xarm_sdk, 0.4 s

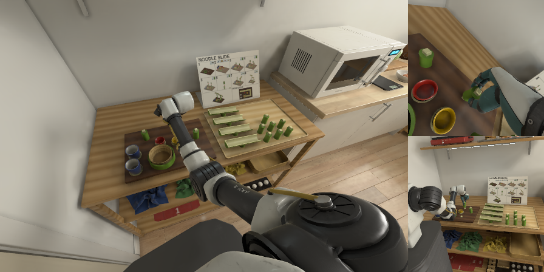R 656 -197 886, 1 1 -100, 100 1 1, 24, tips 15 27 125, 24 66 125, 6 66 125, -10 42 56, -22 42 51. Base. Head -29 47. Camera 79 -41 1450, 57 -33 -75, -48 -88 2
arm.set_servo_cartesian([656.1, -197.3, 885.9, 179.7, -0.3, 90.3])
arm.set_gripper_position(217)
arm.move_thumb(14.9, 26.6, 124.6)
arm.move_index(23.7, 66.2, 125.3)
arm.move_middle(5.9, 65.9, 125.3)
arm.move_ring(-10.4, 42.1, 56.2)
arm.move_little(-22.0, 41.8, 51.1)
base.move(0.0, 0.0, 0.0)
head.move(-28.6, 46.9)

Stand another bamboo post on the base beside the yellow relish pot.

arm.set_servo_cartesian([656.4, -196.5, 868.4, 179.6, -0.4, 90.4])
arm.set_gripper_position(89)
arm.move_thumb(16.2, 38.7, 121.9)
arm.move_index(22.7, 60.0, 123.6)
arm.move_middle(5.9, 60.5, 123.5)
arm.move_ring(-10.6, 42.3, 56.1)
arm.move_little(-21.4, 41.3, 51.4)
base.move(0.0, -0.1, 0.0)
